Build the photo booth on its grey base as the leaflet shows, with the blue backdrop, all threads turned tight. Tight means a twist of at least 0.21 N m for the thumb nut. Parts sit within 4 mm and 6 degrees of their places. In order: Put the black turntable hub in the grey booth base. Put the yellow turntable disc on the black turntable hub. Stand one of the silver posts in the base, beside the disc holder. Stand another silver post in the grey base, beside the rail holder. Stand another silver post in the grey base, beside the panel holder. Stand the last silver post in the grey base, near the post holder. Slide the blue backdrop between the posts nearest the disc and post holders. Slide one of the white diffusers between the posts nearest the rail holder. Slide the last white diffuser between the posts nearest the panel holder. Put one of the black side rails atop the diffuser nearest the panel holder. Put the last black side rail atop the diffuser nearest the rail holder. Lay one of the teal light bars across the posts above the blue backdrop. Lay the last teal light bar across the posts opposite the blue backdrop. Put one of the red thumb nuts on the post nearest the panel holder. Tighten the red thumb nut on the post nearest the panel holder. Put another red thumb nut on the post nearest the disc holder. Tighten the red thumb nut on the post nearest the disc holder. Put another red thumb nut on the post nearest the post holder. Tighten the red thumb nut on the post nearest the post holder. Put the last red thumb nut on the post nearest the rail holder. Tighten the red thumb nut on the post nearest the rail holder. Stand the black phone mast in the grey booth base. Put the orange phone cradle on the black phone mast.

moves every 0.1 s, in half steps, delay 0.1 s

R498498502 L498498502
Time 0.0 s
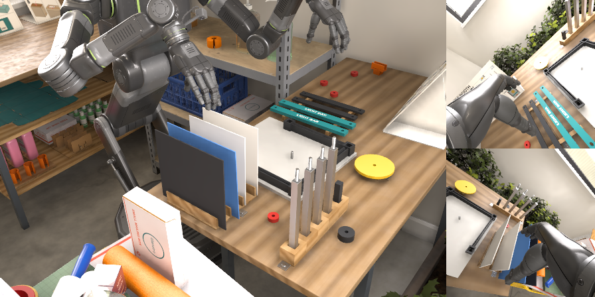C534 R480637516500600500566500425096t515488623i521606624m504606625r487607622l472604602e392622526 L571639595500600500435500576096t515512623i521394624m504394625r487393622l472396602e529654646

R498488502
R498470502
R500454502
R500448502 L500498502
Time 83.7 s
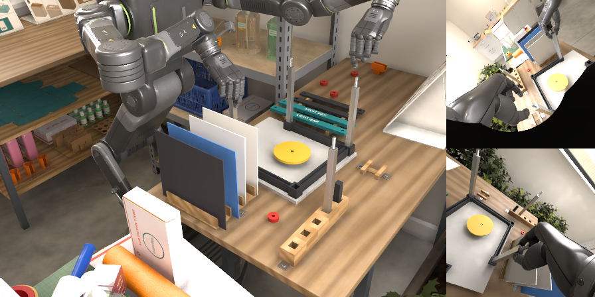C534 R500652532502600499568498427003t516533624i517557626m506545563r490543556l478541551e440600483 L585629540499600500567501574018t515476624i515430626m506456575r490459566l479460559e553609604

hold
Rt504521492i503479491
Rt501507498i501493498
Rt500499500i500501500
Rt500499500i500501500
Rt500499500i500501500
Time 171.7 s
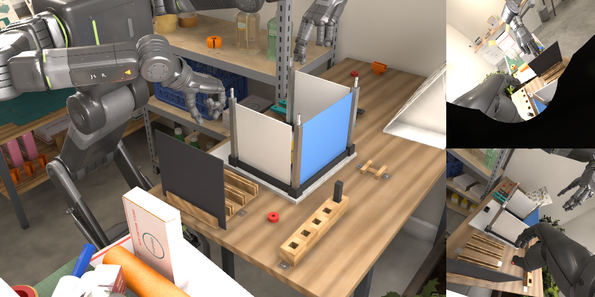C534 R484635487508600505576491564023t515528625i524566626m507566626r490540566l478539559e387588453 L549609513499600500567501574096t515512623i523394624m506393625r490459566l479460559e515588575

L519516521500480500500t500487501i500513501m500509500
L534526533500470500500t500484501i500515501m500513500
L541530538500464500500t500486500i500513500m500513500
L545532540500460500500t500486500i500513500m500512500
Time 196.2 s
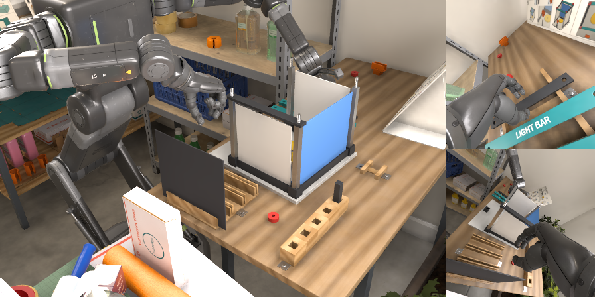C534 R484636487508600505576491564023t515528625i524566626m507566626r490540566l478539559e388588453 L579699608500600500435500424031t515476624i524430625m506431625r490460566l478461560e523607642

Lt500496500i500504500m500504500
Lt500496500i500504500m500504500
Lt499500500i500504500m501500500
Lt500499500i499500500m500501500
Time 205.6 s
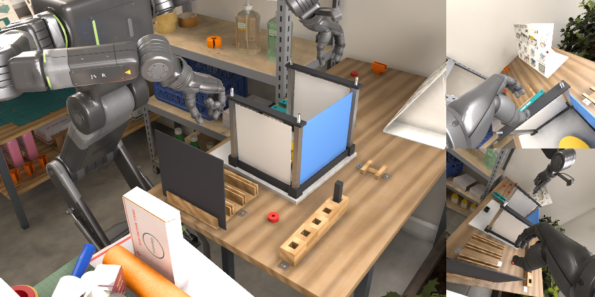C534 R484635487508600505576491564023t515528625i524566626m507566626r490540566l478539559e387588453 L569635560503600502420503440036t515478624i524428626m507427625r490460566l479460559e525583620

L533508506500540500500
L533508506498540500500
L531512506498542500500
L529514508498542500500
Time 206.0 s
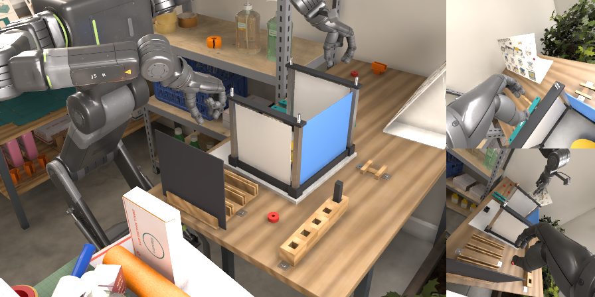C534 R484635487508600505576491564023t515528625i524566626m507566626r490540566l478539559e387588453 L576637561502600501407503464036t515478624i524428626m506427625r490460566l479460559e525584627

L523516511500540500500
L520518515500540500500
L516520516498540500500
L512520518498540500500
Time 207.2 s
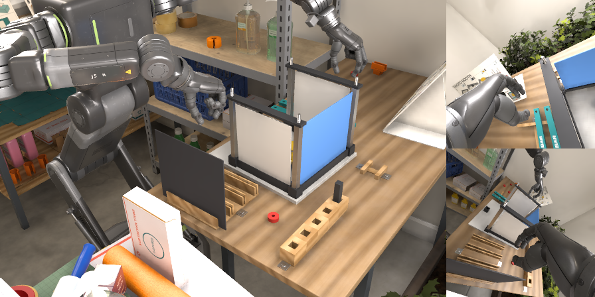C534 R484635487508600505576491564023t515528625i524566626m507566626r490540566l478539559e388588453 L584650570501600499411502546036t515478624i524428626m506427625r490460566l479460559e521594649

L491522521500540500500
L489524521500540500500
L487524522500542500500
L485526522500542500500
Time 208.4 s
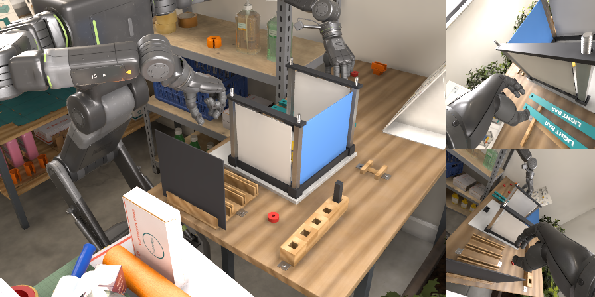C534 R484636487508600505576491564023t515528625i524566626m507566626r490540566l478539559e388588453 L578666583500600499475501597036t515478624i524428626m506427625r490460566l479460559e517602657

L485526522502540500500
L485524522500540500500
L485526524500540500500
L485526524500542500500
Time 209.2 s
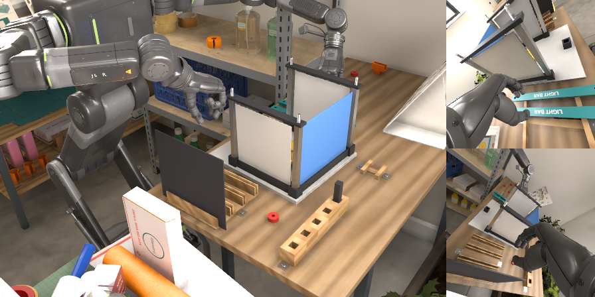C534 R484635487508600505576491564023t515528625i524566626m507566626r490540566l478539559e388588453 L573677592500600500530500595036t515478624i524428626m506427625r490460566l479460559e520608650

L485526522500540500500
L487526520502540498500
L488526517502536500500e511510465
L490528511500528500500
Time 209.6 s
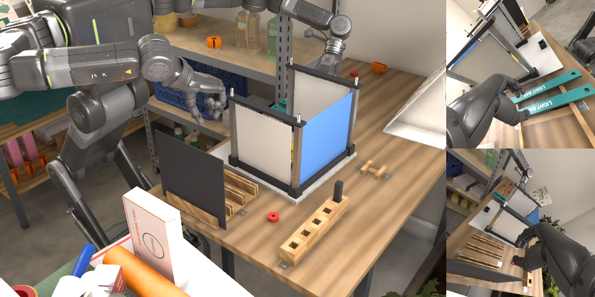C534 R484635487508600505576491564023t515528625i524566626m507566626r490540566l478539559e388588453 L571683596500600500555501584036t515478624i524428626m506427625r490460566l479460559e522612645

L493532509500514500500
L493532507
hold
L498504500
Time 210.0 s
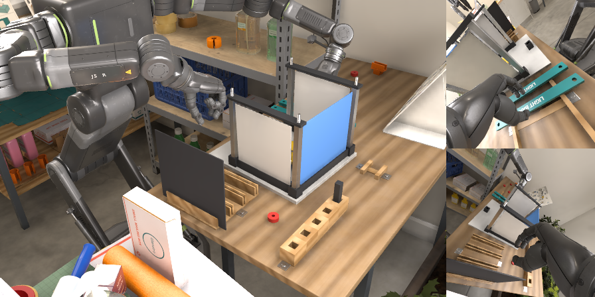C534 R484635487508600505576491564023t515528625i524566626m507566626r490540566l478539559e387588453 L570690598499600500565501576036t515478624i524428626m506427625r490460566l479460559e523615641

hold
hold
hold
L496510499
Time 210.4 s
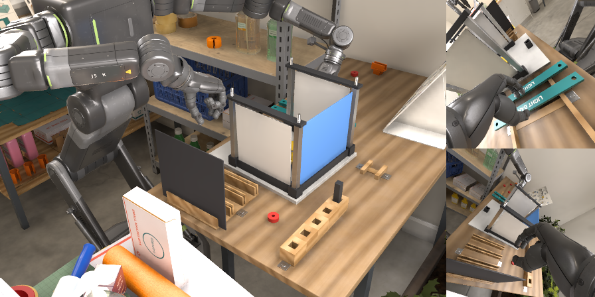C534 R484635487508600505576491564023t515528625i524566626m507566626r490540566l478539559e387588453 L570691598499600500565500576036t515478624i524428626m506427625r490460566l479460559e523615640

L496524499500500498500
L496534499
L498532500t500497500i500504500m500503500
L498530500t500495500i500506500m500505500
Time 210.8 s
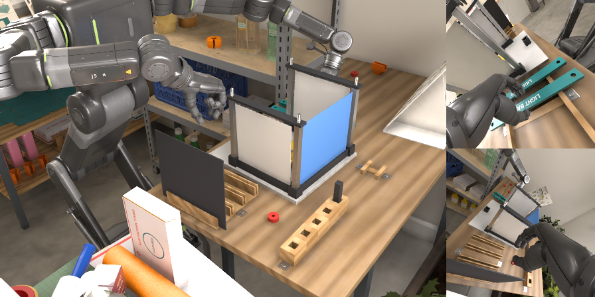C534 R484635487508600505576491564023t515528625i524566626m507566626r490540566l478539559e387588453 L570696598500600500565500576036t515478624i524428626m506427625r490460566l479460559e523617639

L496526499t500495500i500506500m500505500
L496516499t500496500i500506500m500505500
Lt500496500i500506500m500505500
Lt500501500i500501500m500505500
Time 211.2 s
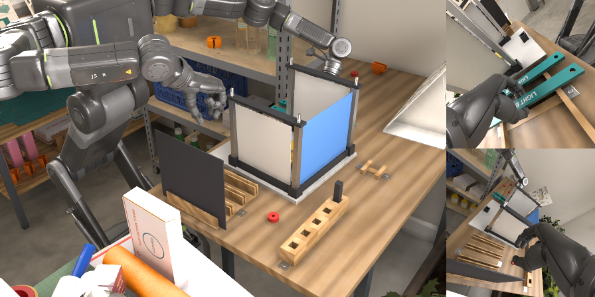C534 R484635487508600505576491564023t515528625i524566626m507566626r490540566l478539559e388588453 L570701598500600500565500576024t515474625i524435626m506434625r490460566l479460559e523621636

Lt500498499i499502499m500501499
Lt501487497i499507498m500504498r500500499l500500499
Lt502476493i498512497m499508496r500500497l500500497
Lt503471490i498515495m499512495
Lr500500497l501500497
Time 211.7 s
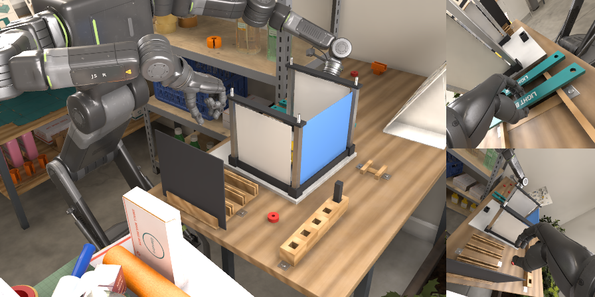C534 R484635487508600505576491564023t515528625i524566626m507566626r490540566l478539559e388588453 L570701598500600500565500576021t515472624i524436626m506436625r490460564l479460558e523621636

Lt503472490i498516495m499513495r500500497
Ll501499498
Lr500500497l500500498
hold
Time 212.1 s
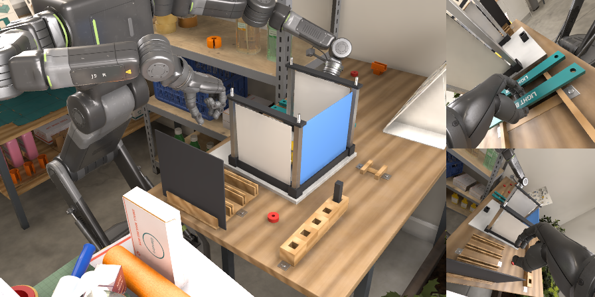C534 R484635487508600505576491564023t515528625i524566626m507566626r490540566l478539559e388588453 L570701598500600500565500576020t515472624i524437626m506436625r490460561l479460555e523621636

Lt503471489m500512495r500499497l500500498
L498482500
L498456500
L498422500i497515494r500499499l500499499e499456534
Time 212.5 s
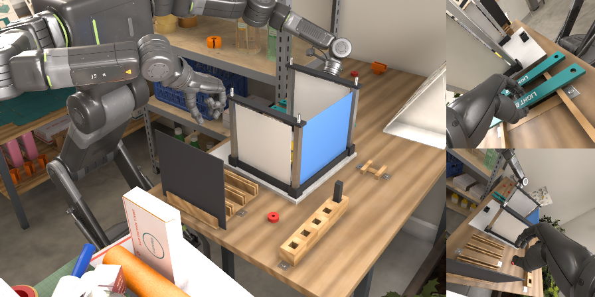C534 R484636487508600505576491564023t515528625i524566626m507566626r490540566l478539559e388588453 L570700598500600500565500576020t515472624i524437626m506436625r490459558l479460552e523620637

L496398499e499444538
L496384499e495442538
R496498499 L496380499r499499499l500499499e494452531
L496380499e495458526
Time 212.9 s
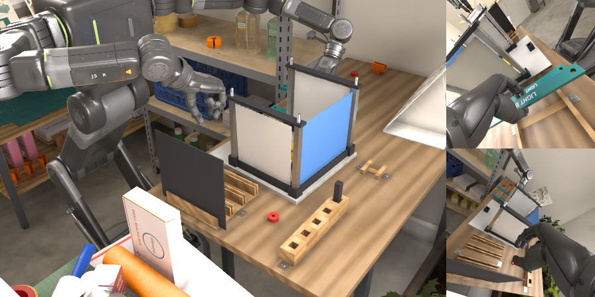C534 R484635487508600505576491564023t515528625i524566626m507566626r490540566l478539559e387588453 L570683598501600500565500576020t515472624i523437626m506436625r490459557l478459552e523611644

L496380499e493456519
L496382499
L498380498
L501384494
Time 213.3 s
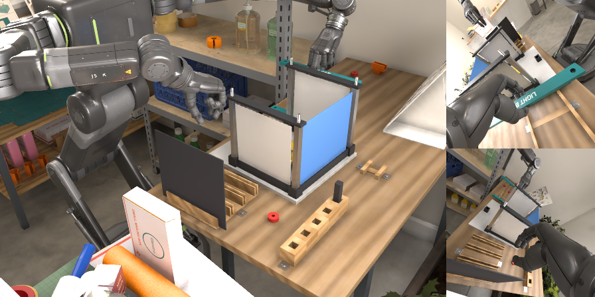C534 R484635487508600505576491564023t515528625i524566626m507566626r490540566l478539559e387588453 L570659598501600500565500576020t515472624i523437626m506436625r490458556l478458551e521602649

L508382485500496500500
L518400472500486500500
L530428460500474500500
L532460444502464500500e511478459
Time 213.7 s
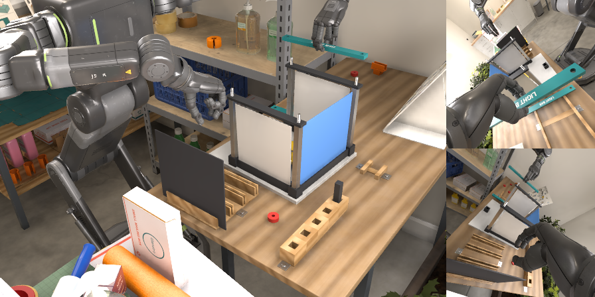C534 R484636487508600505576491564023t515528625i524566626m507566626r490540566l478539559e387588453 L572637595500600500562500578020t515472624i523437626m506436625r490458556l478458551e522596646

L528482425500460500500e511486463
L517492420500460500500e508490473
L504496428500460498500
L494498437500460498500
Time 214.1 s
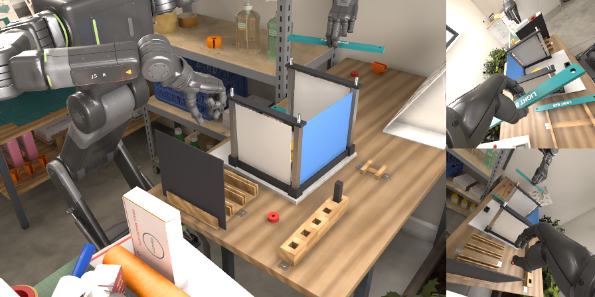C534 R484635487508600505576491564023t515528625i524566626m507566626r490540566l478539559e387588453 L578633582500600500540500592020t515472624i523437626m506436625r490458556l478458551e524593639

L486498438498458498500
L483498433498460500500
L478498426498460500500
L476496422500460498500
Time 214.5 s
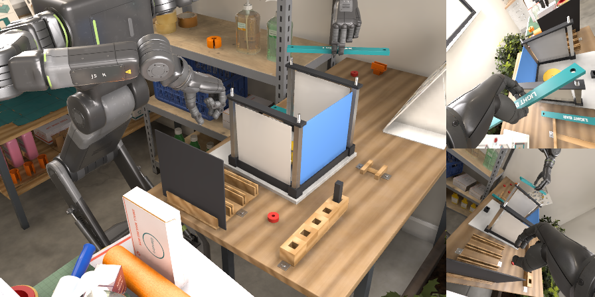C534 R484635487508600505576491564023t515528625i524566626m507566626r490540566l478539559e387588453 L576633569500600500513500599020t515472624i523437626m506436625r490458556l478458551e524592641

L474496422500460498500
L474496420498460500500e502482482
L474498422498460500500e503476474
L474496422498460500500e504474466
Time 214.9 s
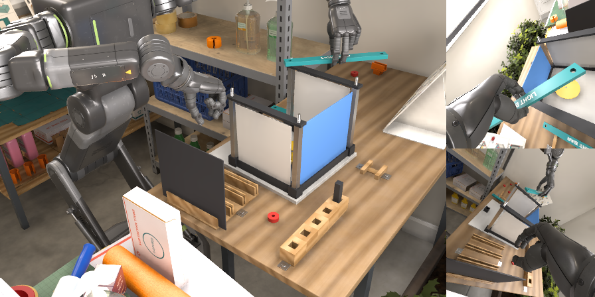C534 R484636487508600505576491564023t515528625i524566626m507566626r490540566l478539559e387588453 L572633554500600501486499599020t515472624i523437626m506436625r490458556l478458551e524590639

L474498424500460500500e503472460
L476496424500460500500
L476496422500460500500
L474496422500458500500
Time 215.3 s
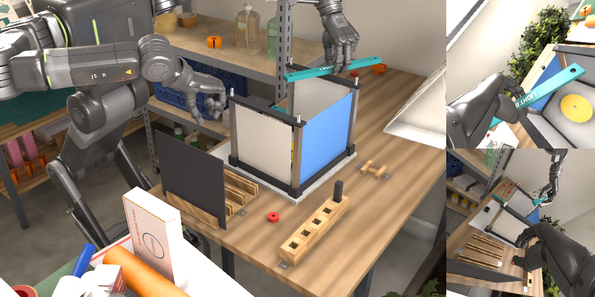C534 R484636487508600505576491564023t515528625i524566626m507566626r490540566l478539559e388588453 L568633539500600500460500592020t515472624i523437626m506436625r490458556l478458551e525585631

L474496422498460498500
L477498430498462498500
L481502443500468500500e493476434
L487508460500476500500
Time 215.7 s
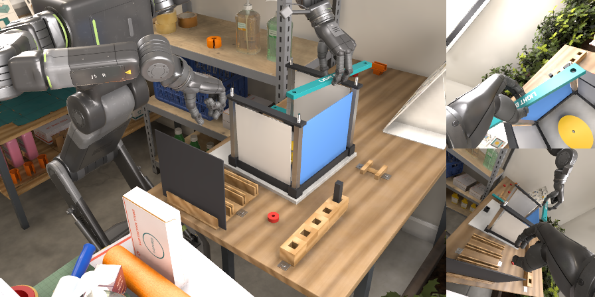C534 R484636487508600505576491564023t515528625i524566626m507566626r490540566l478539559e387588453 L563633523501600500437500578020t515472624i523437626m506436625r490458556l478458551e524579618

L491516475500486500500
L493518489
L496510497
hold
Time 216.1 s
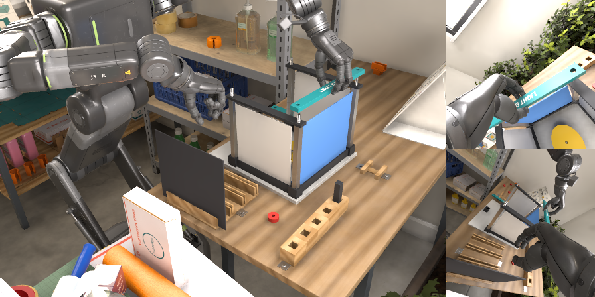C534 R484636487508600505576491564023t515528625i524566626m507566626r490540566l478539559e387588453 L562636517500600501428500570020t515472624i523437625m506436625r490458556l478458551e524578610

hold
hold
L498498502
L500500502498498498500
L501502504497496496500
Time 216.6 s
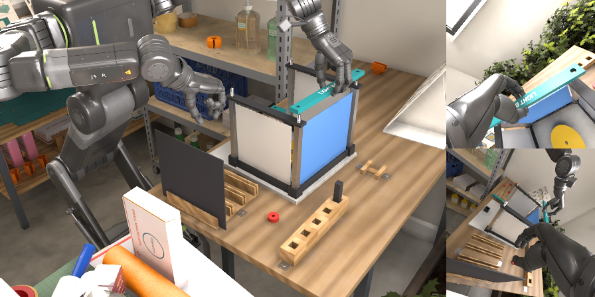C534 R484636487508600505576491564023t515528625i524566626m507566626r490540566l478539559e387588453 L562637517500600500428500570020t515472624i523437625m506436625r490458556l478458551e524578610

L499504504
L499506504
L498510502
L498510502
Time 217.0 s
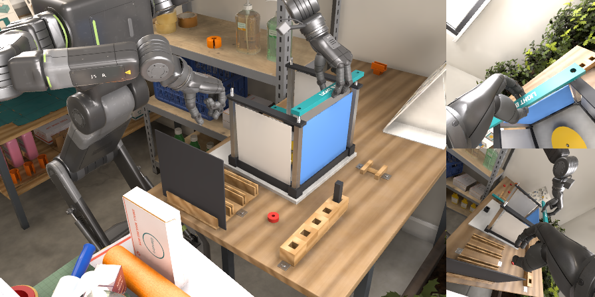C534 R484636487508600505576491564023t515528625i524566626m507566626r490540566l478539559e387588453 L562638517502600499427502569020t515472624i523437625m506436625r490458556l478458551e524578611

L498510502500500498500
L498510502
L498510502
L498510502
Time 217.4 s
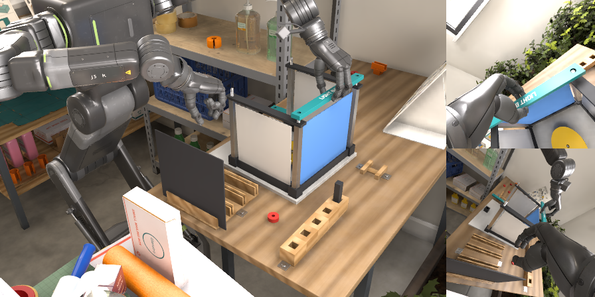C534 R484636487508600505576491564023t515528625i524566626m507566626r490540566l478539559e387588453 L562641517503600499427503569020t515472624i523437625m506436625r490458556l478458551e524579611

L498510502
L498510502
L498510502
L498510502
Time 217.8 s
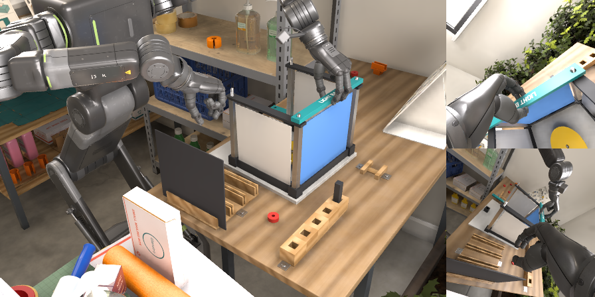C534 R484636487508600505576491564023t515528625i524566626m507566626r490540566l478539559e387588453 L562643518503600499427503569020t515472624i523437625m506436625r490458556l478458551e524581611

L498508500
L498506502
hold
hold
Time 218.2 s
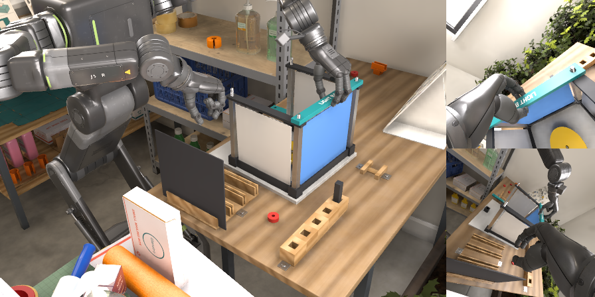C534 R484635487508600505576491564023t515528625i524566626m507566626r490540566l478539559e387588453 L562644518503600499427503569020t514471624i523437625m506436625r490458556l478458551e525581611

hold
L498498502
hold
hold
hold
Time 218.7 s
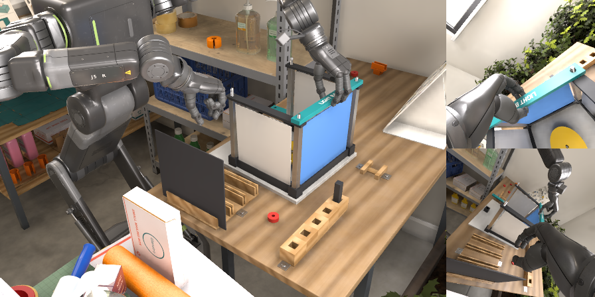C534 R484636487508600505576491564023t515528625i524566626m507566626r490540566l478539559e388588453 L562644518503600499427503569020t514471624i523437625m506436625r490458556l478458551e525581611

L498496502
hold
hold
hold
L498498502t502480494i499511497m500509496r500499500
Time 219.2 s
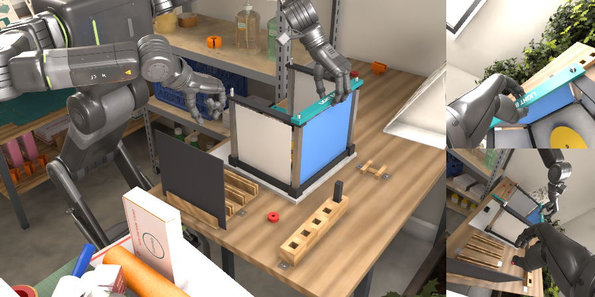C534 R484636487508600505576491564023t515528625i524566626m507566626r490540566l478539559e387588453 L562644518503600499427503569020t515472624i524436626m506436625r490457556l478458551e525581611

Lt501494499i500503499m500503499r500499500
Lt500501500i500499500m500499500r500501500
Lt500501500i499499500m500499500r500501500
Lt500501500i499498500m500498500
Lt500502500i500498500m500498500
Lt500506500i500494500m500494500r500500502l500501501
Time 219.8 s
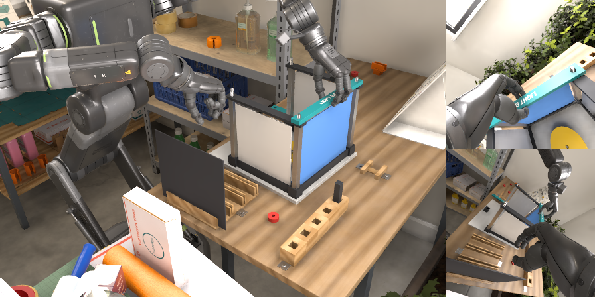C534 R484636487508600505576491564023t515528625i524566626m507566626r490540566l478539559e387588453 L562644518503600499427503569025t514474625i523434626m506434625r490458556l478458551e525581611

Li500494500r500500504l500502504
Lt500503500r500501503l501503504
Lr500501506l501501505
Lt501500500
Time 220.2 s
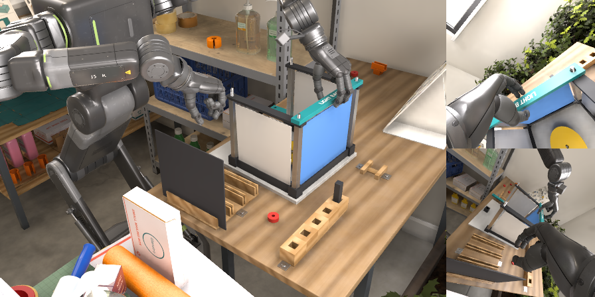C534 R484636487508600505576491564023t515528625i524566626m507566626r490540566l478539559e387588453 L562644518503600499427503569036t514479625i523428626m506428625r490459560l478461555e525581611

Lr500500504l500500503
Lr500500502
Lr500500502l500500502
hold
Ll501500501
L498484500
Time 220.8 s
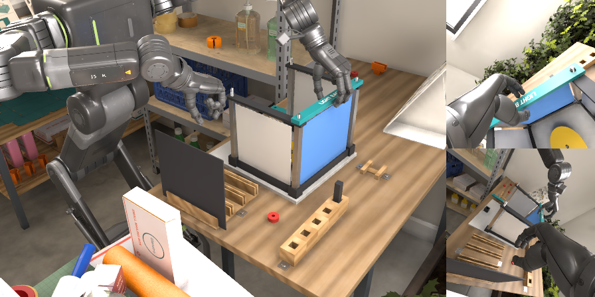C534 R484636487508600505576491564023t515528625i524566626m507566626r490540566l478539559e387588453 L562644518503600499427503569036t515479624i523428626m506428625r490460566l478461559e525581611

L498466500
L499448506500502500500
L498442516500504500500
L498450530500514500500
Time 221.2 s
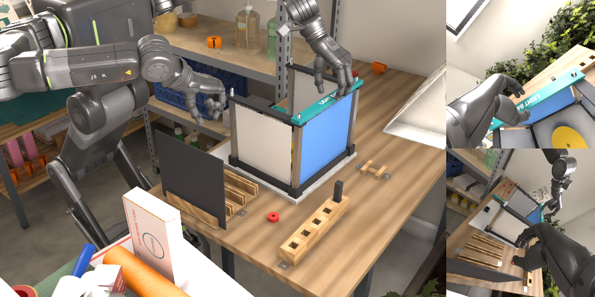C534 R484636487508600505576491564023t515528625i524566626m507566626r490540566l478539559e387588453 L562638518503600499428503569036t515479624i523428626m506428625r490459566l479461559e524580612

L496470542500526500500
L499488556500536502500
L498498562500540502500e501520567
L499500566500540500500e499522566
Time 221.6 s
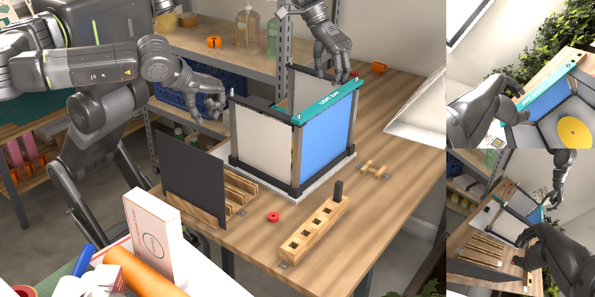C534 R484636487508600505576491564023t515528625i524566626m507566626r490540566l478539559e387588453 L562633527502600499442502581036t515479624i523428626m506428625r490459566l479461559e524580621

L497500566500540500500e498526560
L497502566502540500500e497528554
L497502566502542500500e495530550
L498500564500542500500e494528546
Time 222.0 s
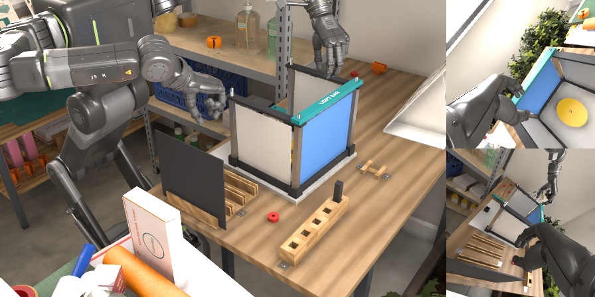C534 R484636487508600505576491564023t515528625i524566626m507566626r490540566l478539559e387588453 L562633540502600499466502594036t515479624i523428626m506428625r490459566l479461559e524585634

L497502566500540502500e492524541
L497502566502540500500
L496500564502540500500
L496500564502542500500
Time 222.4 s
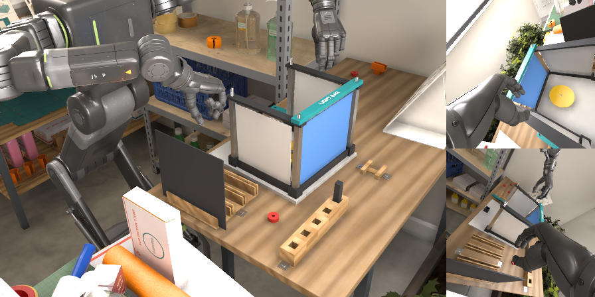C534 R484636487508600505576491564023t515528625i524566626m507566626r490540566l478539559e387588453 L562634553501600499493501600036t515479624i523428626m506428625r490460566l479461559e522589643

L496500564500542500500
L498502564500542500500
L498502564502540500500
L496504560502540500500
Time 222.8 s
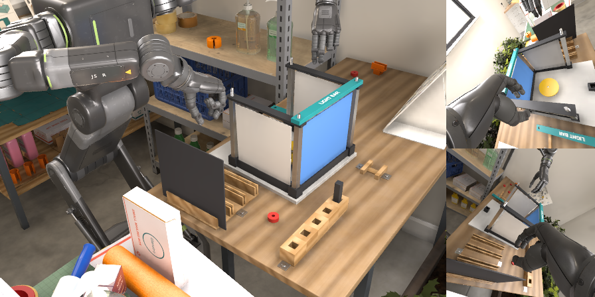C534 R484636487508600505576491564023t515528625i524566626m507566626r490540566l478539559e388588453 L562635565501600498522502598036t515479624i523428626m506428625r490459566l479461559e521593648

L497508556502540500500
L497514552502540500500e503502496
L498516548502540500500e501500496
L496524544502538500500
